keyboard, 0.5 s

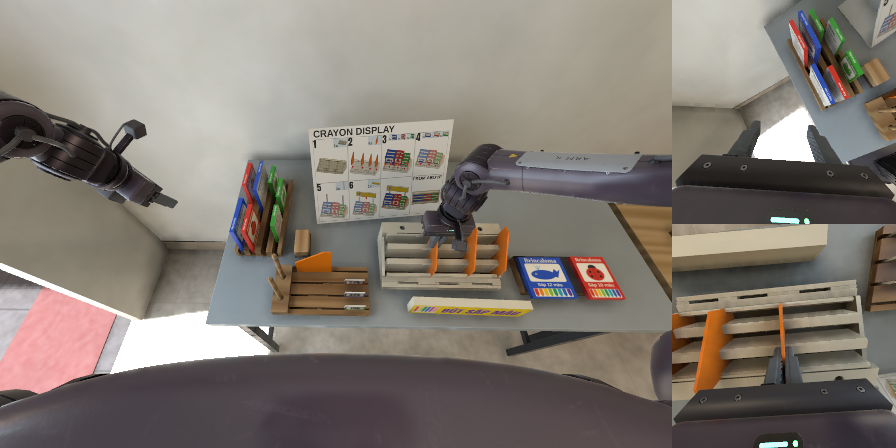R 270 656 357, 0 100 -1, -100 0 2, 3. L -396 478 386, 0 93 38, 82 22 -53, 66. Base. Head 0 57. Camera 769, 0 84 54, 100 0 0

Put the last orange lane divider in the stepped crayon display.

R> z15
